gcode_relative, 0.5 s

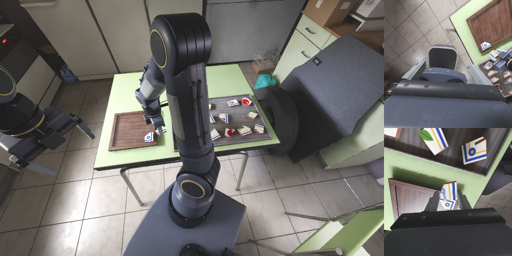R 354 -347 72, 0 0 -100, -85 53 0, 44. L 373 -59 318, 0 0 -100, 0 -100 0, 110. Base. Head -60 55. Camera 7 -64 686, 28 -49 -82, -87 -49 0

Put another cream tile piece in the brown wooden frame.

T1 G91 G1 X62.1 Y64.1 Z-12.2 A0.0 B0.2 C-16.0 S33.1
T2 G91 G1 X0.1 Y0.4 Z0.0
